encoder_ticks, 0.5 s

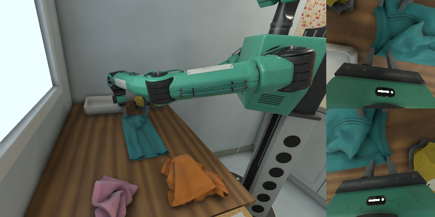R joints 52 10 -59 85 45 -97 23, 624 15 811, 14 8 -99, 56 -83 1, 35. L joints 75 12 -84 51 86 -85 -108, 727 80 814, -14 -10 -99, -56 83 -1, 37. Torso joints 612. Base. Camera 334 818 1227, 20 -89 -41, -96 -25 8
2638,2161,1382,3013,2554,946,2311,35,2904,2187,1091,2627,3030,1078,815,37,612,0,0,2048

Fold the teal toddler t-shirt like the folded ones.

2631,2158,1378,3003,2547,956,2313,35,2896,2182,1088,2618,3023,1085,813,37,612,0,0,2048
